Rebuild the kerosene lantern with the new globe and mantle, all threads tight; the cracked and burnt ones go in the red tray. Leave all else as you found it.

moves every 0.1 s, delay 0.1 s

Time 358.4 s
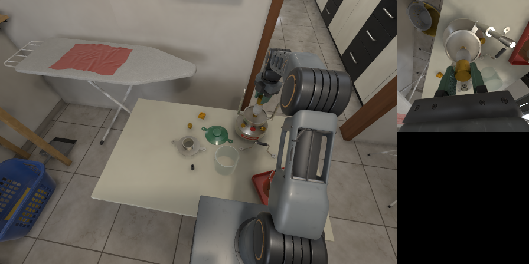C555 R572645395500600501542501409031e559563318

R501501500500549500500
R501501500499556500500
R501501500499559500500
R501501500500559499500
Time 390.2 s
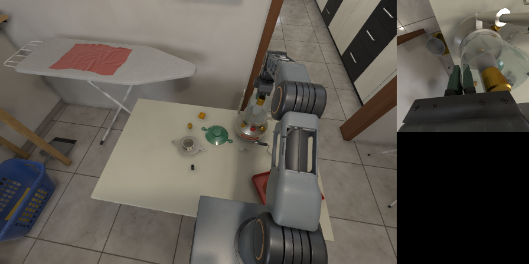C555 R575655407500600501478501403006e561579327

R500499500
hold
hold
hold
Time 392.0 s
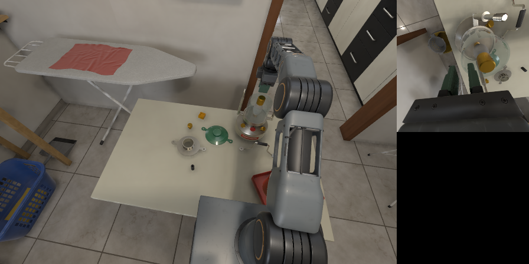C555 R575639407500600501478501403022e560574325

R478479490499501500540
R468484485500501500540
R456489480500500500532
R449494476500500500500
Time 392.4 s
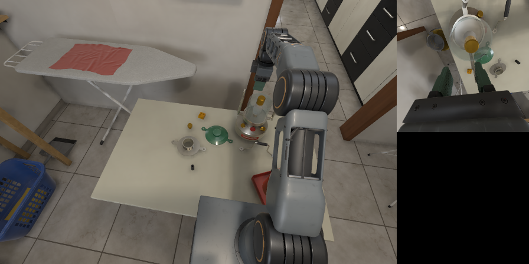C555 R564631402500600501477501403051e556566320

R444501474500501500500
R441506473
R441512473
R443517474
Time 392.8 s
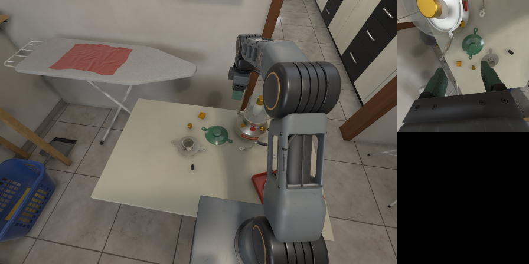C555 R540632391500600501476501403070e546555312

R445522474
R447525476
R451529477499501500500
R454533479
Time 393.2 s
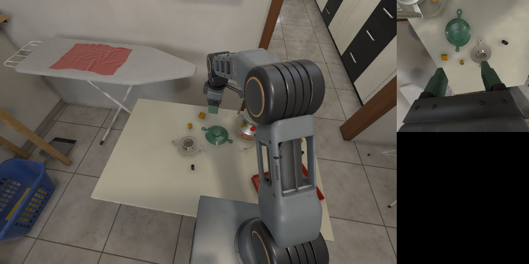C555 R517642381500600501476501403070e536553308

R459535481
R465536483
R470539485
R474542488
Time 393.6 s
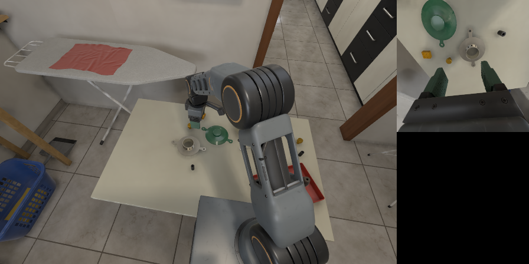C555 R500657373500600500475500403070e527556309

R479543490
R482545492
R487544494501501501500
R492541496
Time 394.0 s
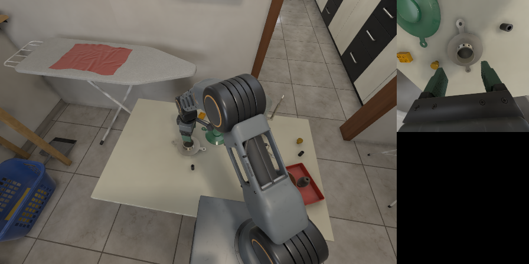C555 R491676369500600500475500403070e519566314

R496531498
R498522499
R500512500
R500507500
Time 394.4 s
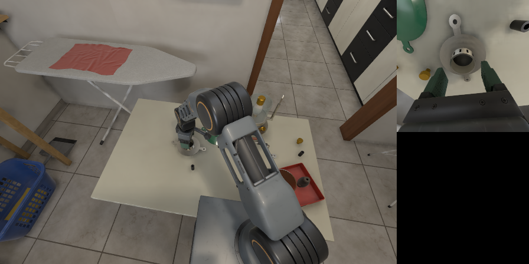C555 R489688368500600500474500403070e516574318

R500503500500500500500
hold
hold
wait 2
R501507500
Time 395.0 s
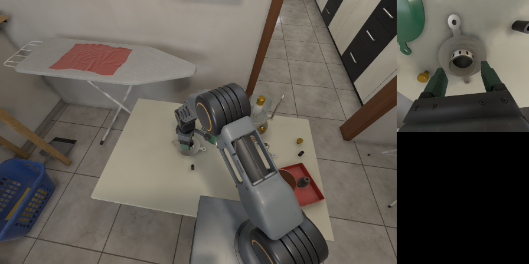C555 R489689368500600500474500403070e515575319

R501514500
R501516500
R501512500
R501508499
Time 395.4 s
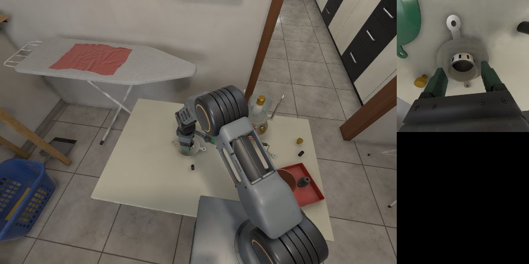C555 R490693368500600500474500403070e515578320

R500505500
hold
hold
R500500500500500500460
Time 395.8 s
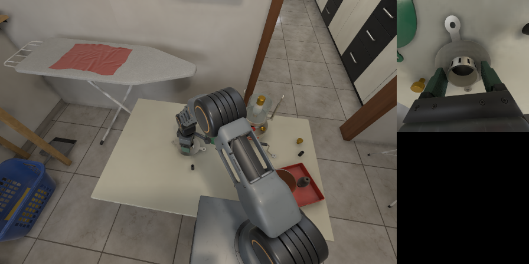C555 R490696368500600500474500403070e514580321

R500500500500500500460
R500500500500500500460
hold
R500500500500500500460
R500500500500500500460
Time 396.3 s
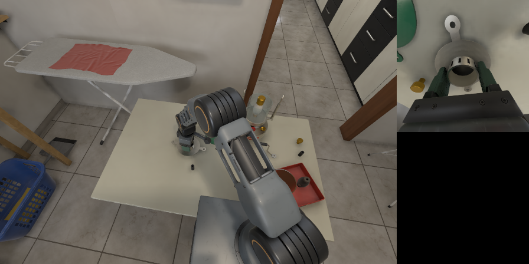C555 R490696368500600501474500403058e514580321

R500500500500500500490
R500500500500500500490
R500500500500500500490
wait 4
R500495500
R501489500
R502474501
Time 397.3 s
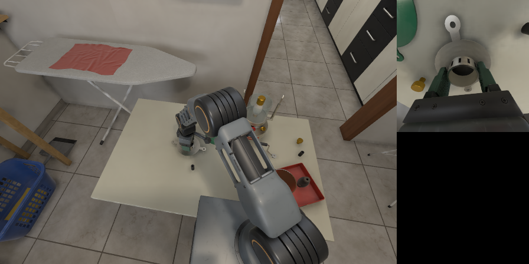C555 R490695368500600500474500403057e515580321

R504460501
R507452502
R511451504
R516450506499499500500
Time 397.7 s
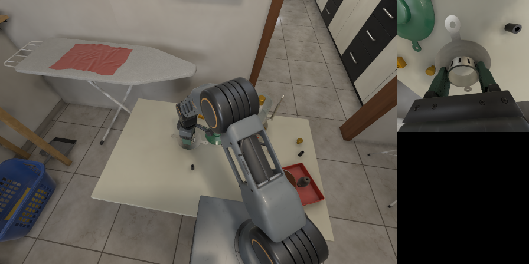C555 R492678369499600501474501403057e518570316

R521452507
R526453509
R531455510
R536456512
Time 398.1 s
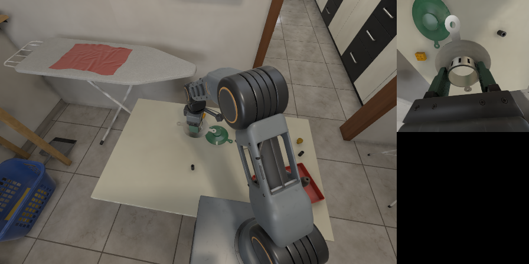C555 R501658372499600500475500403057e526558310

R540458514
R545460516500499500500
R548463517
R552465518
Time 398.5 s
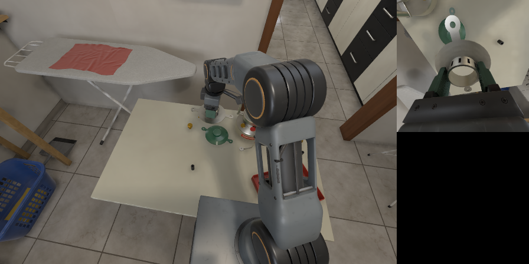C555 R519641378499600500476500403057e535551306

R555469518
R557473519
R557478519500499499500
R559482520
